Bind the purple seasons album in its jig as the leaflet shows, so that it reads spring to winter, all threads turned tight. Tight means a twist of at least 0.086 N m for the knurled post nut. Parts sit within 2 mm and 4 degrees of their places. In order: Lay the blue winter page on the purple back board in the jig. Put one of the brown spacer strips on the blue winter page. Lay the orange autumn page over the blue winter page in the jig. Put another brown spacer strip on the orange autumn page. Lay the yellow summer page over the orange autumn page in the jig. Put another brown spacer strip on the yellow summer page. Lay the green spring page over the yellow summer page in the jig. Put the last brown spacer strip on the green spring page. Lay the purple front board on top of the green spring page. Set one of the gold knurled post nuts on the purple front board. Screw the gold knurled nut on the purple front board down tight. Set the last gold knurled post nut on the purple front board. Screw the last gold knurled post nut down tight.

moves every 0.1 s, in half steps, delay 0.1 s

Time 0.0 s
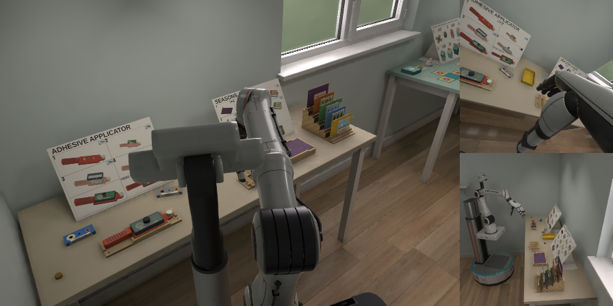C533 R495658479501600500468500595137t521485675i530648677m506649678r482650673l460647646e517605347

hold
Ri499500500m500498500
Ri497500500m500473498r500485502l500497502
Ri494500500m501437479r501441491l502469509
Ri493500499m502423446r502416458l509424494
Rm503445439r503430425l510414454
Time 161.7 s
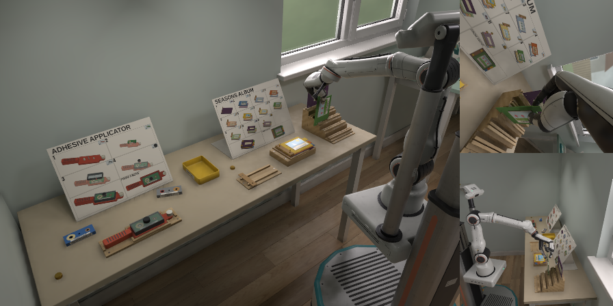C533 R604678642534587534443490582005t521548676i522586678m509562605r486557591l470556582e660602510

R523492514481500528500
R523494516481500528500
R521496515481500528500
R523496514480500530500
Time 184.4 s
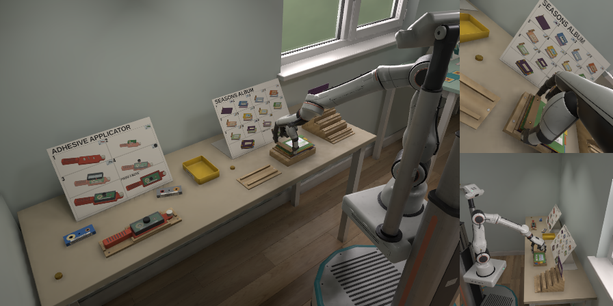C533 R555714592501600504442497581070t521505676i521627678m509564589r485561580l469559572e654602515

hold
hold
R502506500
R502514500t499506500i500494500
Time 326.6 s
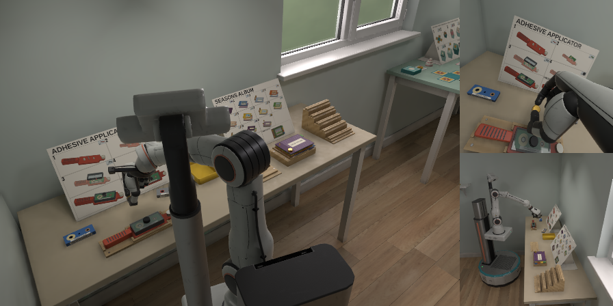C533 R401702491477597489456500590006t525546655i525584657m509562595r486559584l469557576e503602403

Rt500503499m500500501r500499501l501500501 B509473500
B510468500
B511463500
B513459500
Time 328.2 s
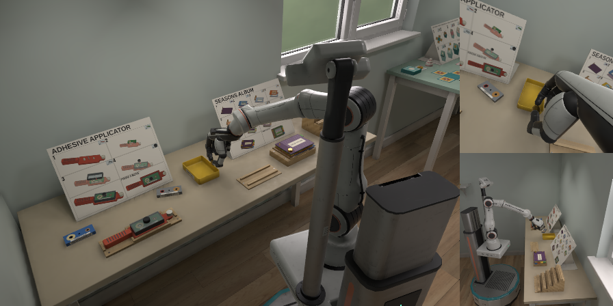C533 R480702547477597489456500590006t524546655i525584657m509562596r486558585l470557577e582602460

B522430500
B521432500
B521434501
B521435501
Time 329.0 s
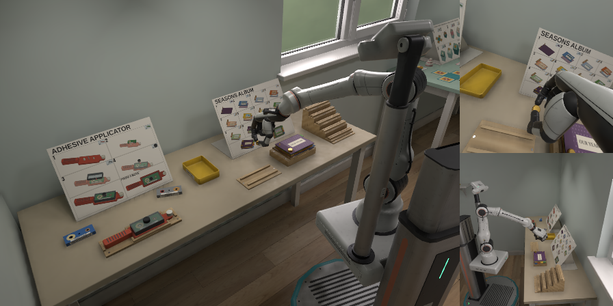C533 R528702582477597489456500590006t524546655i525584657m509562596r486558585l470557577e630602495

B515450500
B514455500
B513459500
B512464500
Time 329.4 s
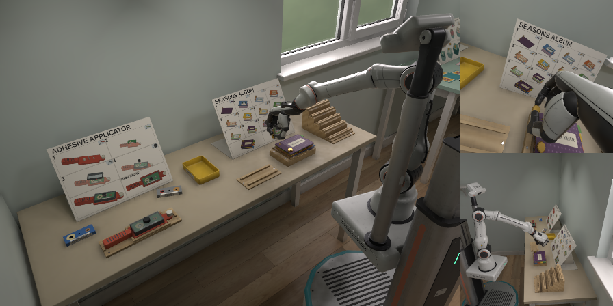C533 R545702595477597489456500590006t524546655i525584657m509562596r486558585l470557577e647602507

B510468500
B508474500
B506480500
B505486500
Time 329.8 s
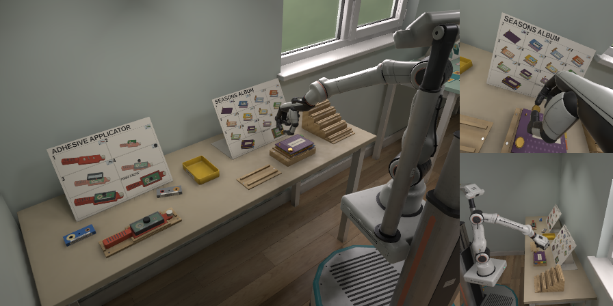C533 R555702602477597489456500590006t524546655i525584657m509562596r486558585l470557577e657602514

B503491500
hold
hold
hold
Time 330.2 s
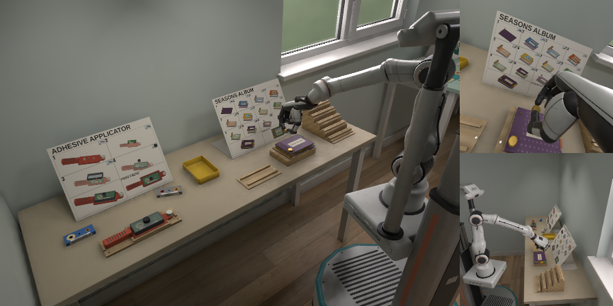C533 R557702603477597489456500590006t524546655i525584657m509562596r486558585l470557577e659602516

hold
hold
R498510500495500497500
R494522499489500493500
R490532498484500488500
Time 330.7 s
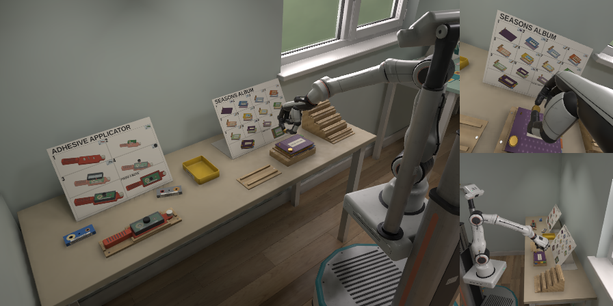C533 R556704603479597486456503590006t524546655i525584657m509562596r486558585l470557577e657602518

R488534497482502488500
R490532500484502490500
R494526501489500493500
R498516500495500497500i501497498
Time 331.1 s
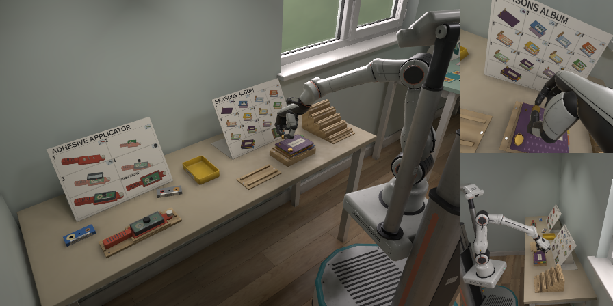C533 R554711602487596475458518589006t524546655i525584657m509562596r486558585l470557577e649604525

R500510498
R502504499500500500500
hold
hold
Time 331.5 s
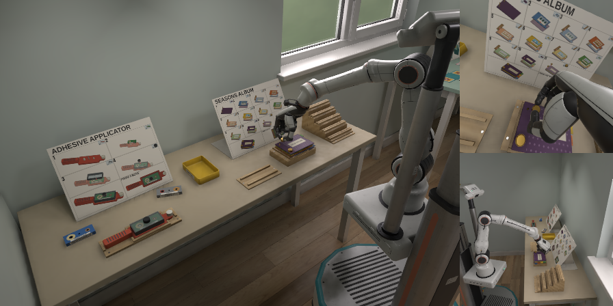C533 R554713602488596473458520588006t524546655i526584657m509562596r486558585l470557577e648604526

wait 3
R500498498
R497500495498500500500
R493500494
R491500494498500500500
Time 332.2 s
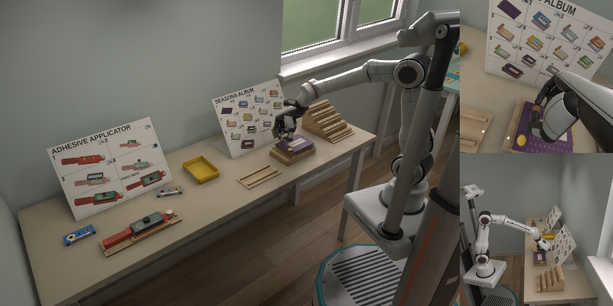C533 R553714601488595472458520588006t524546655i526584657m509562596r486558585l470557577e648604527

R493500494
R494500492498500501500
R494500492
R493500494
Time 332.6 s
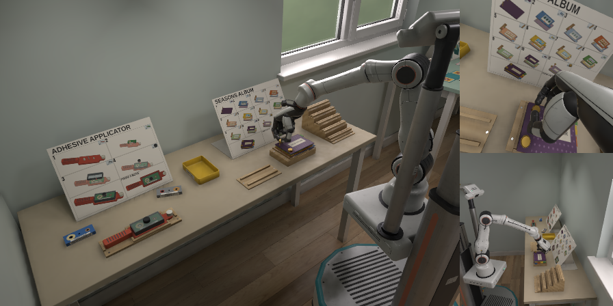C533 R551714600488595471458522588006t524546655i526584657m509562596r486558585l470557577e647604527

R495502495
R497504497
R500506498
R502504499
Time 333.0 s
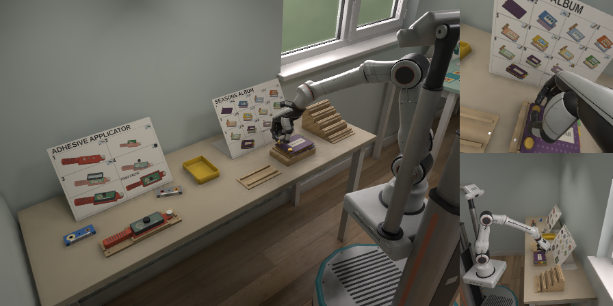C533 R550715599488595471458522588006t524546655i526584657m509562596r486558585l470557577e646604528

R502502499
R502502500
R502502500
R502502500
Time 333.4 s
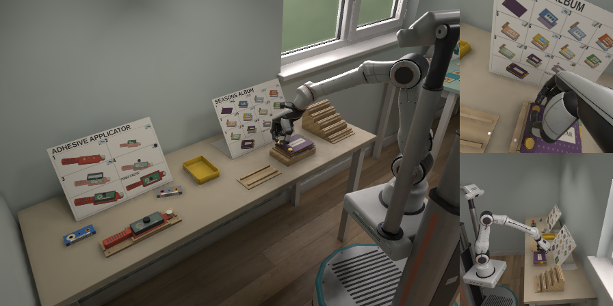C533 R550716599488595471458522588006t524546655i526584657m509562596r486558585l470557577e645605528

R502502499
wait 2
Rt500501499i500499499
Rt500499500i500499500
Ri500501500
Rt500498500i500502500
Rt500497500i500503500
Rt500496500i500503500
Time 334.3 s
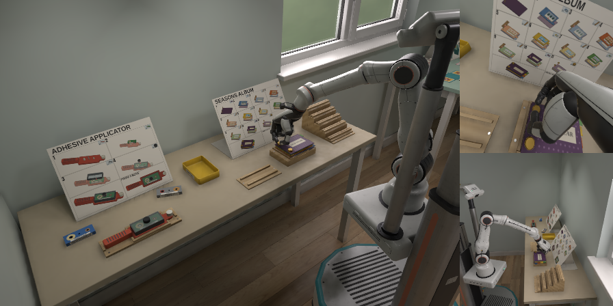C533 R550717599488595471458522588008t524544655i526585656m509562596r486558585l470557577e645605528

Ri499505500m500500504r500500503l500499502
Rt500499500m500500506
Rt500501500i499503500m500500507l500500504
Rr500500503l500500502
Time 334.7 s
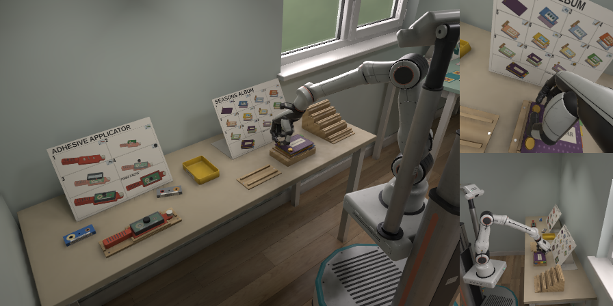C533 R550717599488595471458522588014t524541655i525590657m509562601r486558588l469556579e645605528

R502498499505498497500m500500503l500500502
R502498499516498494500r500500503l500500502
R503498497525498490500r500500503
R502498492527496490500l501500502
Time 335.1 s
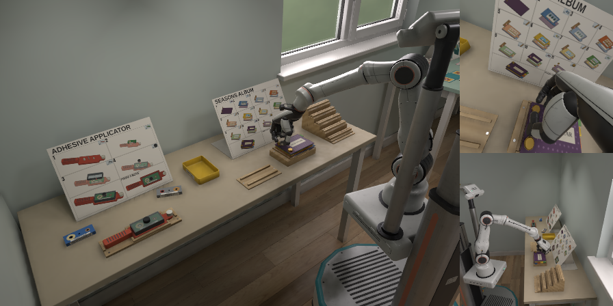C533 R550717599491597478457516589013t524542655i525591657m509562605r486558591l469557582e646604526

R501498494527496490500r500499502l501499501
R501498494528498488500l501499501
R501500496521498491500
Rl500500501
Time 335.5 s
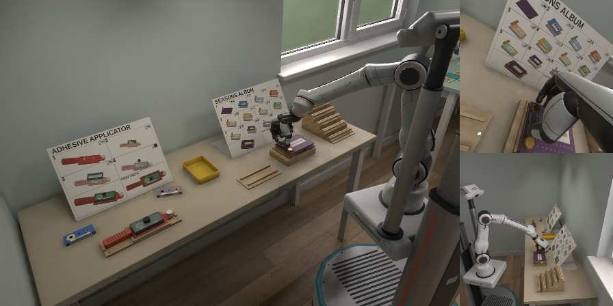C533 R550717599499600497456502590013t524542655i525591657m509562605r486557594l470556584e646604523

hold
hold
Rt500505500i500495500
hold
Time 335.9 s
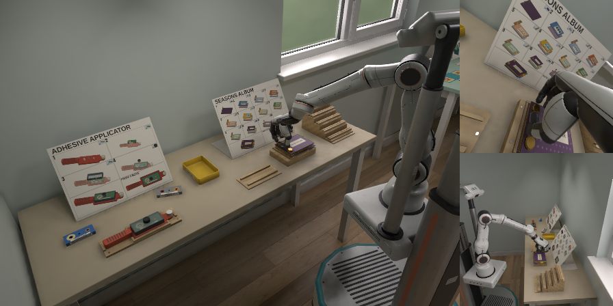C533 R550717599500600499456501590012t524543655i525590657m509562605r486557594l469556585e646604523

Ri500495500
Rt500498500i501495500
Ri501495500
Rt500500499i500498499l501500499
Rt500504498i500498498m500500496r500500496l501500496
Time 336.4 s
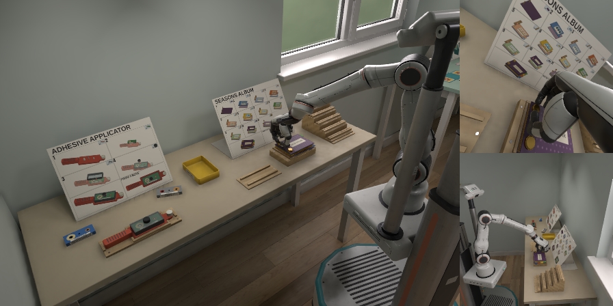C533 R550717600500600499456501590008t524544655i526584657m509562605r486557594l469556585e646604523

Rt500505498
R502498499t501506498i501496498m500500495r500500496l501501496
Rt501505499m500500495r500500496l501501496
Rr500500496
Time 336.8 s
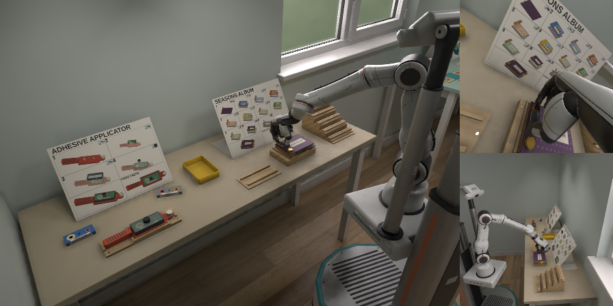C533 R550717599501600499456501590006t524546654i525584656m509562600r486557589l470556580e646604523

Rm500500496r500501496l500501497
Rm500500496r499501496l500501497
R502498499500516500500i501495498m500500496r499501496l500501497
R502498499502546500500t501505498m500500496r499501496l500501497
